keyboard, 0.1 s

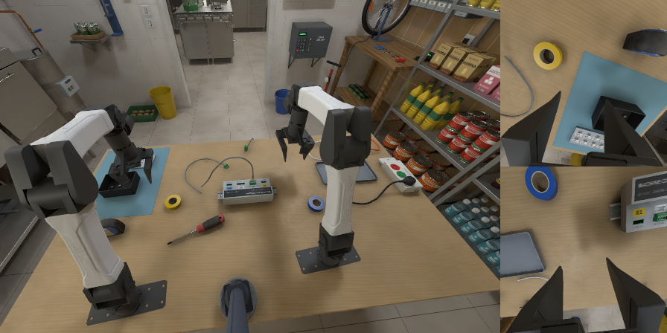R 177 527 526, 0 100 -3, -99 -1 -14, 75. L -398 536 409, 1 100 -3, -97 0 -24, 75. Camera 644, 0 74 67, 100 0 0

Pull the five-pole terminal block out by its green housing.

R> a7 s1 e2 x8
